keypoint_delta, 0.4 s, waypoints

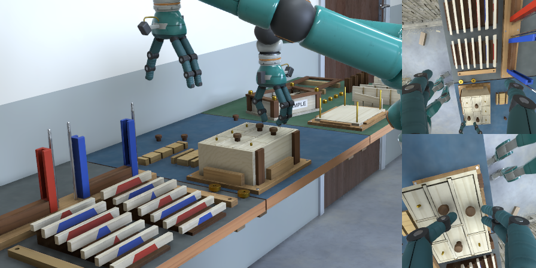R 175 448 1735, 3 100 -4, 68 -5 -73, 44, tips 0 -31 145, 12 30 146, -12 30 147. L -79 270 1450, 0 100 0, -70 0 71, 126, tips 0 75 145, 12 -74 147, -12 -74 147. Base. Camera 598, -1 27 96, 100 5 0

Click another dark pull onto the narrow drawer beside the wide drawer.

R572475619492497512498503505t500499500i500501500m500500500 L500500500 B500500500
